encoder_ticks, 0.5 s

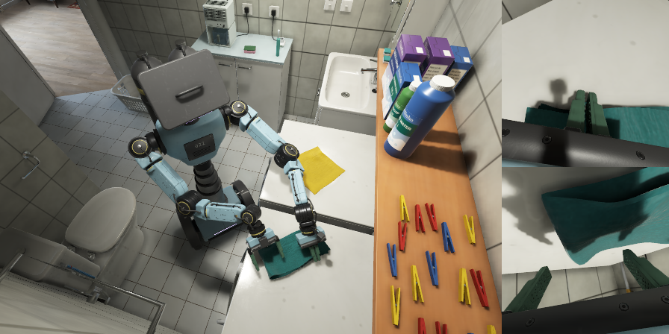R joints 55 -13 -44 59 -8 -72 49, 660 51 910, 78 -2 -62, 3 100 0, 105. L joints 69 24 -63 54 47 -50 -162, 739 234 888, 71 -7 -71, -18 -98 -9, 5. Torso joints 234. Camera 901 -129 1975, -53 26 -81, 47 88 -3
2679,1901,1545,2719,1957,1230,2607,105,2833,2323,1329,2657,2582,1480,200,5,234

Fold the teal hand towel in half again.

2679,1900,1545,2719,1957,1230,2607,105,2835,2347,1356,2641,2648,1483,148,7,234
